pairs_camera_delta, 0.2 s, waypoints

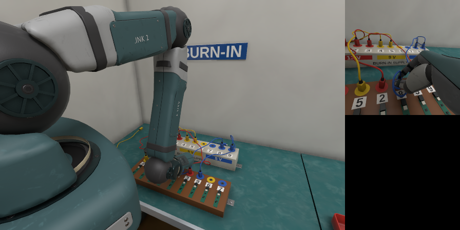R 30 208 677, -10 55 83, 86 -36 35, 0, tips 16 39 123, 17 59 125, 6 45 63. Base. Camera 508, -6 -92 -39

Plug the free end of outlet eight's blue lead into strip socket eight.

position x=+0 y=-1 z=+0 rotation rx=+0.0 ry=-0.1 rz=+0.0 thumb thumb_x=+0 thumb_y=+1 thumb_z=-1 index index_x=+0 index_y=-5 index_z=-2 middle middle_x=+0 middle_y=-1 middle_z=+4
